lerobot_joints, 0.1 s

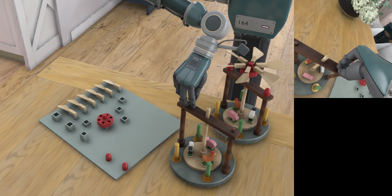R joints 113 36 -110 118 -114 82 -77, 520 -69 209, 0 0 -100, 95 -31 0, 0, tips 15 41 124, 24 50 125, 6 50 125, -10 40 62, -21 39 56. Torso joints 639. Base. Camera 1322 143 869, -72 -32 -62, -40 92 0
{"j1.pos": 112.6, "j2.pos": 35.8, "j3.pos": -110.2, "j4.pos": 118.3, "j5.pos": -114.0, "j6.pos": 82.4, "j7.pos": -76.9, "grip.pos": 0, "thumb_x.pos": 15.0, "thumb_y.pos": 41.1, "thumb_z.pos": 124.4, "index_x.pos": 24.2, "index_y.pos": 49.7, "index_z.pos": 125.2, "middle_x.pos": 6.5, "middle_y.pos": 50.0, "middle_z.pos": 125.3, "ring_x.pos": -9.8, "ring_y.pos": 40.2, "ring_z.pos": 62.1, "little_x.pos": -21.2, "little_y.pos": 39.4, "little_z.pos": 56.0, "t1.pos": 639.4, "forward.pos": 0.0, "left.pos": 0.0, "turn_left.pos": 0.0}

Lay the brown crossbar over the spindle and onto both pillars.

{"j1.pos": 111.5, "j2.pos": 36.0, "j3.pos": -110.7, "j4.pos": 118.2, "j5.pos": -115.1, "j6.pos": 81.6, "j7.pos": -76.5, "grip.pos": 0, "thumb_x.pos": 15.0, "thumb_y.pos": 45.0, "thumb_z.pos": 123.3, "index_x.pos": 23.6, "index_y.pos": 47.8, "index_z.pos": 124.4, "middle_x.pos": 6.3, "middle_y.pos": 48.0, "middle_z.pos": 124.3, "ring_x.pos": -9.8, "ring_y.pos": 41.2, "ring_z.pos": 60.6, "little_x.pos": -21.0, "little_y.pos": 40.3, "little_z.pos": 54.4, "t1.pos": 639.3, "forward.pos": -0.1, "left.pos": -0.1, "turn_left.pos": 0.0}
